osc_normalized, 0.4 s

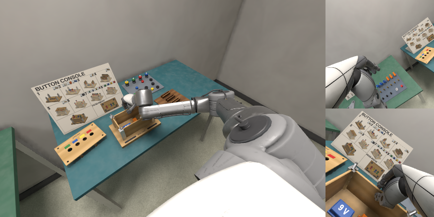R 678 -228 901, 18 6 -98, 97 13 18, 1, tips 18 45 132, 23 63 135, 5 61 133, -11 43 72. L 367 531 1380, 0 0 -100, -100 0 0, 104, tips 9 10 133, 25 -112 135, 7 -113 135, -11 -113 131. Base. Head -38 47. Camera 116 -47 1513, 53 -42 -73, -62 -79 0

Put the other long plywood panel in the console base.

[0.000, 0.000, 0.000, 0.000, 0.000, 0.000, -0.67, -0.069, -0.405, 0.043, 0.013, 0.302, 0.025, 0.011, 0.330, 0.030, -0.018, 0.324, 0.381, 0.002, -0.002, 0.000, 0.000, 0.000, 0.000, -1.00, 0.000, 0.000, 0.000, 0.000, 0.000, 0.000, 0.000, 0.000, 0.000, 0.000, 0.000, 0.000, 0.000, 0.000, 0.000, 0.000, 0.000]
